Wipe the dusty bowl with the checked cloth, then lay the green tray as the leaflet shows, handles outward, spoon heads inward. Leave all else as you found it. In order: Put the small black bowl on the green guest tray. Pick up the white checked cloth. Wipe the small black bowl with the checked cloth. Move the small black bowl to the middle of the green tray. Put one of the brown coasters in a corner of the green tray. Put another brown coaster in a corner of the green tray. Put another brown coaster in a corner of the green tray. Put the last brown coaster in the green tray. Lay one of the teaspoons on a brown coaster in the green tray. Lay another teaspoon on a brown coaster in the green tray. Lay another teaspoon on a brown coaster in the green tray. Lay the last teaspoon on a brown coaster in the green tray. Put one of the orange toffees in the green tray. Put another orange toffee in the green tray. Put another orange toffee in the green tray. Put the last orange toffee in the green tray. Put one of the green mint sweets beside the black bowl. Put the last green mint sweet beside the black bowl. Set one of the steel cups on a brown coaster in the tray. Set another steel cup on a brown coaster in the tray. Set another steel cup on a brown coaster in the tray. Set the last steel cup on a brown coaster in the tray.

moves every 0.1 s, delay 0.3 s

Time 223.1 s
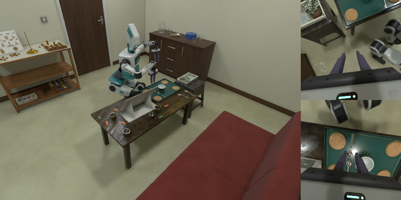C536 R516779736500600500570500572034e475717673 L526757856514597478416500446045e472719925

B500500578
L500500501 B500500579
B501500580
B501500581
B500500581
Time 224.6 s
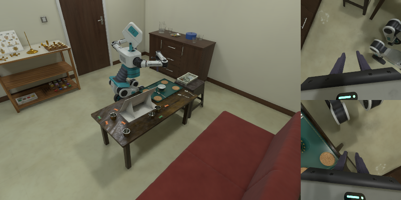C536 R529779822500600500493500600034e550717750 L446757910526596496484500401045e359719915

B500500524
B500500516
L501500500 B501500507
hold
hold
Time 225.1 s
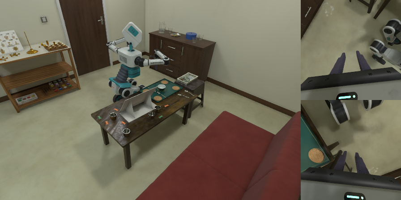C536 R525779833500600500481500598034e554717764 L433757911526596499495500400045e346719907

hold
hold
R514502479500517501500
R528504458500533501500
R533505451500538501500
R532504452500539502500
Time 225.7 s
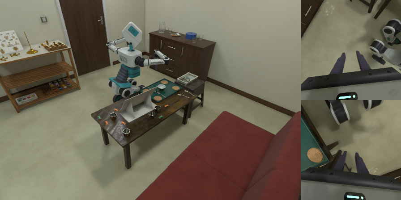C536 R528779830500600500492500600034e554718760 L433757911526597499496500400045e346719907

R532504452500539502500
R532505452500538501500
R532505452500538501500
R532504452500539501500
R533504453500539501500
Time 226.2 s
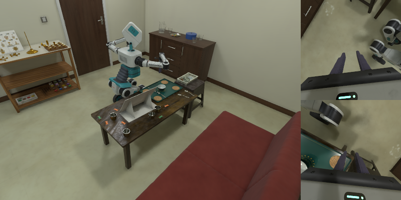C536 R545782803497600503561499579034e548720726 L434757911526597499496500400045e346719907

R533505453500538500500
R533505453501538500500
R533504453501538500500
R533504452501538500500
R533504452501538499500e480501481
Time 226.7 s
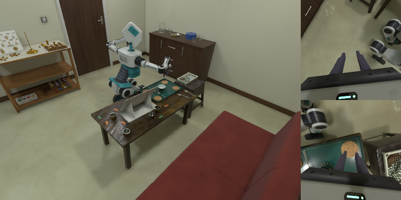C536 R561784779499600506597500523034e532720704 L434757911526597499496500400045e346719907

R533505452500538499500e483502485
R534505452501538499500e487501489
R534504452501538499500e490500492
R533504452500538499500e494500495
R534504452500539498500e499500498
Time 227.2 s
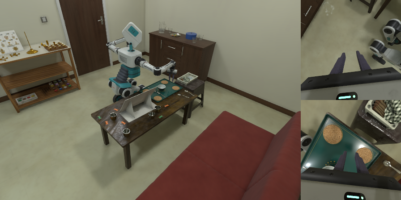C536 R579787752504600508587500451034e521720695 L434756911526597499496500400045e346719907

R534505451500539498500e502500501
R533505451500538498500e506500504
R533504451500538498500e510501507
R532504452499537498500
R531505455499535498500
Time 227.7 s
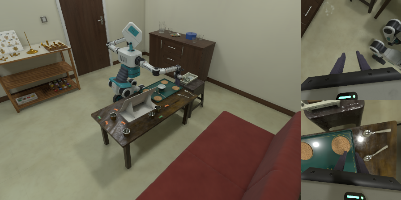C536 R599789722511599503524501403034e521720694 L434757911526597499496500400045e346719907

R527504462499530498500
R522503469499524499500
R515501480499517499500
R509501489499510499500
R505500495499504499500
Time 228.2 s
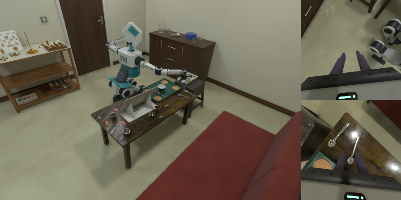C536 R614792698512599496463501407034e531721702 L434756911526597499496500400045e346719907

hold
hold
hold
R497519505499496500500
R494537508499494500500
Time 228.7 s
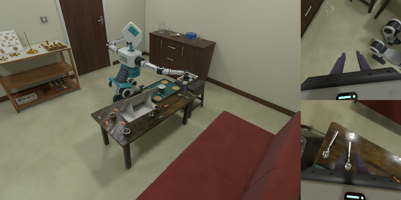C536 R616792695512599494454500411034e533721704 L434756911526597499496500400045e346719907

R494537506500496500500
R497527503
R499515501
hold
hold
